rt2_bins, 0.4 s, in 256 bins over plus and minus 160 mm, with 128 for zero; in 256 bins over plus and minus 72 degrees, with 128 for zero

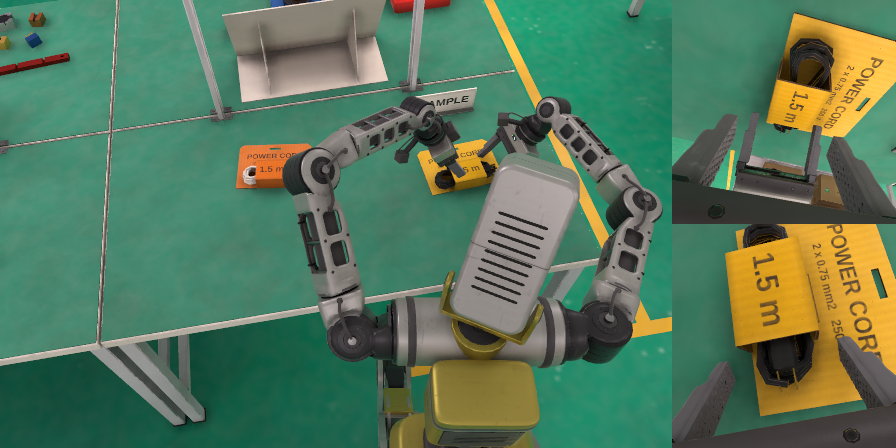R 548 -115 26, -15 56 -82, 97 25 0, 87. L 505 -9 119, 13 -48 -87, 97 25 0, 76. Base. Camera -357 203 1201, 53 5 -85, 2 -100 -4

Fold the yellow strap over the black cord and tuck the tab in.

0 137 93 172 121 126 128 25 128 128 128 128 128 128 78 128 128 128
